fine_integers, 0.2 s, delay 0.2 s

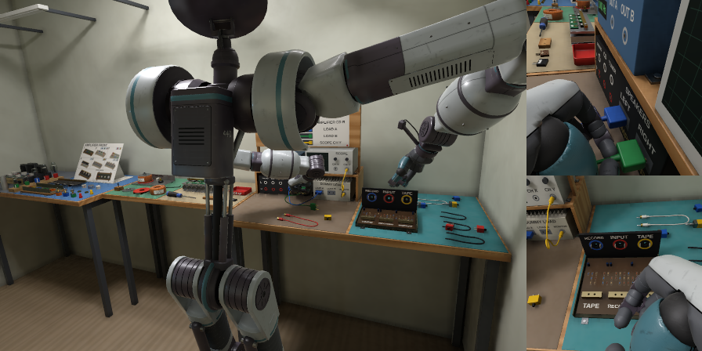R 411 -412 1048, -16 57 -81, 94 -17 -30, 10, tips 24 37 133, 26 80 135, 9 54 93. L 796 41 878, 55 0 -83, 2 -100 1, 0, tips 23 -48 132, 28 -67 135, 9 -54 87. Base. Camera -735 -451 1383, 88 41 -24, 40 -91 -6
41134,-41163,104767,-20171,-15366,-3098,957,2369,3698,13283,2600,7953,13516,866,5437,9272,79623,4067,87754,30007,364,9004,0,2312,-4779,13197,2759,-6693,13490,879,-5431,8729,0,0,0

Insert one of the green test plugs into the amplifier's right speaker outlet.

41468,-41190,104694,-20165,-15337,-3054,1000,2374,3706,13284,2578,7932,13504,866,5442,9288,79901,4070,87474,30007,386,9046,0,2734,-6924,11976,3242,-4458,12053,881,-5420,8203,39,0,-3
